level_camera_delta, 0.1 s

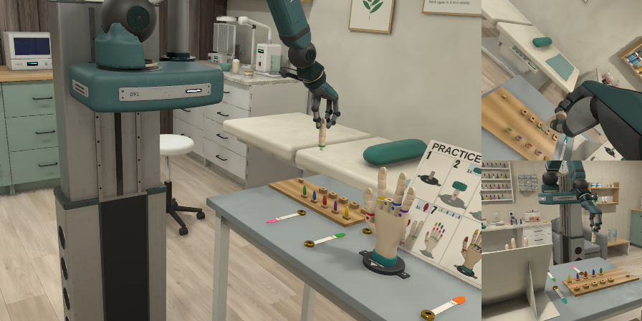R 258 323 1387, 1 100 0, 84 -1 55, 12, tips 15 33 124, 20 60 126, 3 59 125. Base. Camera 587, 1 31 95, 100 -5 0

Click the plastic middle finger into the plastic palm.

R468489478499500501488t500509498i500494498m500498499 B500500500
